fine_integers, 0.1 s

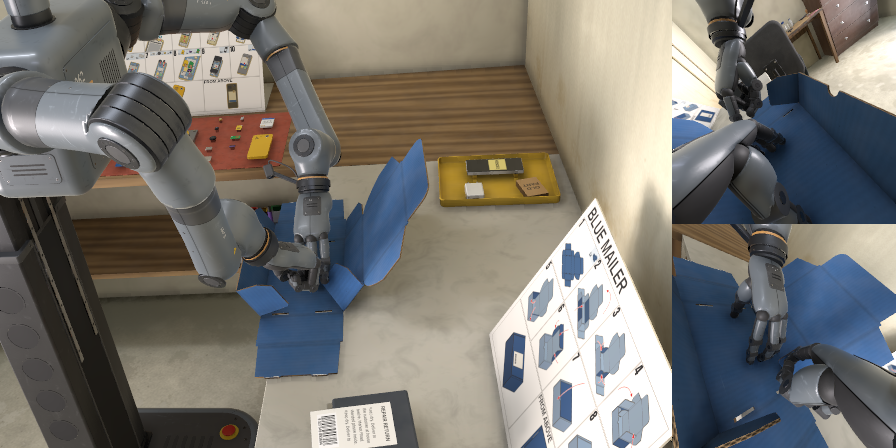R 419 -90 851, -2 -3 -100, 82 57 -3, 0, tips 35 77 94, 30 110 120, 6 40 65, -13 37 59. L 423 50 817, -1 -2 -100, -7 100 -2, 96, tips 17 8 123, 29 -106 123, 6 -107 124, -18 -107 121. Base. Camera 660 -1117 1686, -13 82 -55, 99 9 -10
41855,-9034,85093,-14534,-27755,514,0,3525,7738,9441,2956,11018,12006,560,4029,6510,-1299,3728,5942,42265,5005,81701,1055,-31284,379,9600,1723,781,12258,2906,-10597,12349,560,-10729,12439,-1804,-10745,12082,0,0,0

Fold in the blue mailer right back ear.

41967,-8745,84980,-14673,-27722,637,0,3528,7733,9436,2930,11099,11956,560,3989,6570,-1280,3732,5933,42079,5256,81061,994,-31165,74,9505,1823,781,12258,2923,-10583,12356,560,-10193,12637,-1810,-10731,12086,5,0,2
